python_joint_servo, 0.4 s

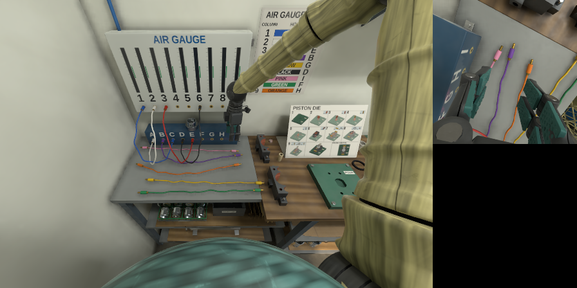R joints 138 20 18 108 -42 -42 126, 719 -218 1035, 0 0 -100, -100 3 0, 54. Torso joints 712. Base. Camera 130 -16 1564, 70 -14 -70, -19 -98 0
arm.servo_j([2.415, 0.357, 0.313, 1.881, -0.735, -0.737, 2.205])
arm.gripper.move(0.054)
torso.move(0.712)
base.move(0.000, 0.000, 0.000)

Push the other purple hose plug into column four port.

arm.servo_j([2.309, 0.336, 0.250, 1.886, -0.778, -0.597, 2.249])
